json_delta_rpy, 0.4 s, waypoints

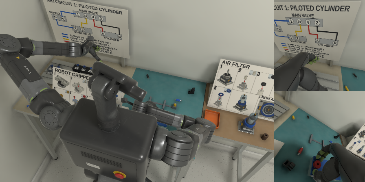R 342 -39 84, 0 0 -100, 96 -26 0, 30, tips 15 24 124, 24 69 125, 7 69 126, -10 40 62, -22 40 57. L 532 303 270, 29 -51 -81, -86 -50 0, 96, tips 15 12 123, 21 -106 124, 4 -106 125, -13 -107 122, -28 -104 102. Base. Camera -355 -198 1159, 61 19 -77, 30 -95 0

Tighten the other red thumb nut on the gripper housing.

{"right": {"position": {"x": 1.1, "y": 0.2, "z": 6.7}, "rotation": {"roll": -0.1, "pitch": 0.1, "yaw": 10.5}, "thumb": {"thumb_x": -0.1, "thumb_y": 0.9, "thumb_z": 0.0}, "index": {"index_x": 0.0, "index_y": 0.1, "index_z": -0.1}, "middle": {"middle_x": 0.0, "middle_y": 0.1, "middle_z": 0.0}, "ring": {"ring_x": 0.1, "ring_y": -0.6, "ring_z": 3.2}, "little": {"little_x": 0.6, "little_y": -0.1, "little_z": 1.9}}, "left": {"position": {"x": 0.1, "y": 0.1, "z": -0.1}, "rotation": {"roll": 0.2, "pitch": -0.1, "yaw": 0.0}}}
